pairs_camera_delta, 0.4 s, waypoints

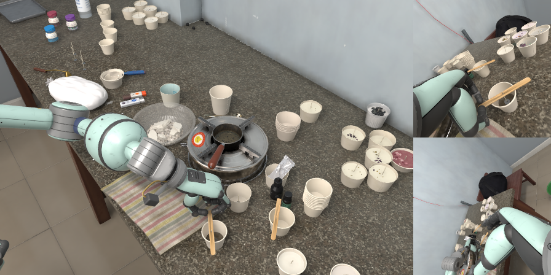R -244 188 520, 38 -59 71, 86 51 -5, 96, tips 15 -12 123, 21 106 124, 4 106 125, -13 107 122. L 9 177 840, 13 75 65, -99 17 0, 0, tips 17 -35 106, 19 -56 108, 7 -43 69, -10 -41 61. Camera 743, -3 -74 -68

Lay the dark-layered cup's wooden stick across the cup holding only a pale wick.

R: position x=+0 y=+0 z=+0 rotation rx=+0.0 ry=+0.0 rz=+0.0 | L: position x=+5 y=-36 z=-25 rotation rx=+0.5 ry=+2.0 rz=+2.2 thumb thumb_x=+0 thumb_y=-2 thumb_z=-1 index index_x=+0 index_y=+2 index_z=-1 middle middle_x=+0 middle_y=+0 middle_z=+0 ring ring_x=+0 ring_y=+0 ring_z=+0
